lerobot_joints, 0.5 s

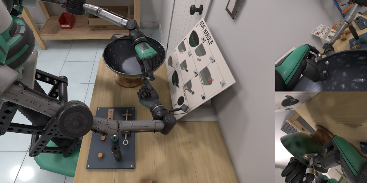R joints 46 24 -35 33 126 -99 65, 511 -143 110, -14 82 56, -3 56 -83, 0, tips 15 41 120, 17 52 124, 6 45 65, -10 42 58, -22 41 52. L joints 69 17 -79 71 122 -37 -64, 518 -147 144, 5 -49 -87, -8 87 -49, 43, tips 14 -10 124, 14 -90 125, 6 -45 63, -10 -43 56, -22 -42 51. Torso joints 304. Base. Camera 341 -604 646, 17 60 -78, 96 -29 -1
{"right_j1.pos": 46.0, "right_j2.pos": 23.9, "right_j3.pos": -35.0, "right_j4.pos": 32.7, "right_j5.pos": 125.7, "right_j6.pos": -99.0, "right_j7.pos": 64.6, "right_grip.pos": 0, "right_thumb_x.pos": 14.6, "right_thumb_y.pos": 41.3, "right_thumb_z.pos": 120.2, "right_index_x.pos": 17.0, "right_index_y.pos": 51.7, "right_index_z.pos": 123.7, "right_middle_x.pos": 6.5, "right_middle_y.pos": 44.6, "right_middle_z.pos": 65.4, "right_ring_x.pos": -10.0, "right_ring_y.pos": 42.4, "right_ring_z.pos": 57.6, "right_little_x.pos": -21.7, "right_little_y.pos": 41.2, "right_little_z.pos": 52.4, "left_j1.pos": 69.1, "left_j2.pos": 17.3, "left_j3.pos": -78.6, "left_j4.pos": 70.6, "left_j5.pos": 122.4, "left_j6.pos": -36.9, "left_j7.pos": -64.2, "left_grip.pos": 45, "left_thumb_x.pos": 13.7, "left_thumb_y.pos": -9.5, "left_thumb_z.pos": 124.2, "left_index_x.pos": 14.3, "left_index_y.pos": -90.3, "left_index_z.pos": 124.9, "left_middle_x.pos": 6.2, "left_middle_y.pos": -44.8, "left_middle_z.pos": 62.5, "left_ring_x.pos": -10.3, "left_ring_y.pos": -42.9, "left_ring_z.pos": 56.0, "left_little_x.pos": -22.0, "left_little_y.pos": -41.9, "left_little_z.pos": 50.7, "t1.pos": 303.8, "forward.pos": 0.0, "left.pos": 0.0, "turn_left.pos": 0.0}

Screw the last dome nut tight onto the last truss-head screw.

{"right_j1.pos": 45.9, "right_j2.pos": 24.0, "right_j3.pos": -35.0, "right_j4.pos": 32.9, "right_j5.pos": 125.7, "right_j6.pos": -98.9, "right_j7.pos": 64.7, "right_grip.pos": 10, "right_thumb_x.pos": 14.7, "right_thumb_y.pos": 29.8, "right_thumb_z.pos": 123.4, "right_index_x.pos": 16.1, "right_index_y.pos": 63.9, "right_index_z.pos": 126.2, "right_middle_x.pos": 6.5, "right_middle_y.pos": 43.7, "right_middle_z.pos": 74.3, "right_ring_x.pos": -10.0, "right_ring_y.pos": 40.7, "right_ring_z.pos": 64.2, "right_little_x.pos": -21.7, "right_little_y.pos": 40.2, "right_little_z.pos": 57.7, "left_j1.pos": 68.4, "left_j2.pos": 17.3, "left_j3.pos": -78.2, "left_j4.pos": 70.7, "left_j5.pos": 122.7, "left_j6.pos": -36.9, "left_j7.pos": -65.0, "left_grip.pos": 30, "left_thumb_x.pos": 16.6, "left_thumb_y.pos": -29.8, "left_thumb_z.pos": 122.3, "left_index_x.pos": 16.2, "left_index_y.pos": -74.0, "left_index_z.pos": 126.2, "left_middle_x.pos": 6.2, "left_middle_y.pos": -44.1, "left_middle_z.pos": 63.1, "left_ring_x.pos": -10.6, "left_ring_y.pos": -42.4, "left_ring_z.pos": 55.7, "left_little_x.pos": -21.5, "left_little_y.pos": -41.9, "left_little_z.pos": 50.7, "t1.pos": 303.7, "forward.pos": 0.0, "left.pos": 0.0, "turn_left.pos": 0.0}
